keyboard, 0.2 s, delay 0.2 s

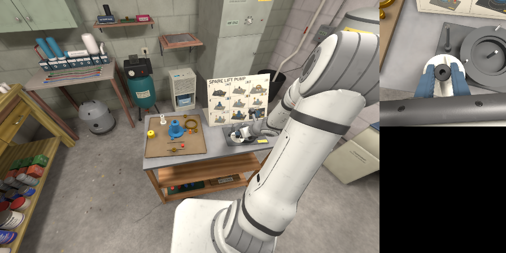R 281 598 500, -23 81 54, 92 0 39, 23. Base. Camera 730, 0 74 67, 100 0 0

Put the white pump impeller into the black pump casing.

> d26 f3 w24 q1 x5
